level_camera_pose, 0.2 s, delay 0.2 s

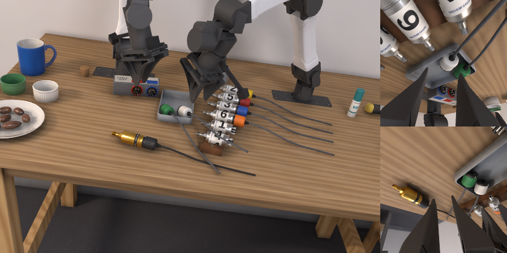R -70 521 994, 31 92 -23, 63 -2 78, 25. L 99 556 996, -34 91 22, -76 -13 -64, 47. Camera 637, 7 55 83, 99 -13 0
R482630499531592477563498578025 L525639499466591522424487436047

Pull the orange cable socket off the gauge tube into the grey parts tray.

R510633500540590484539499592025 L551638494453587514462494408047
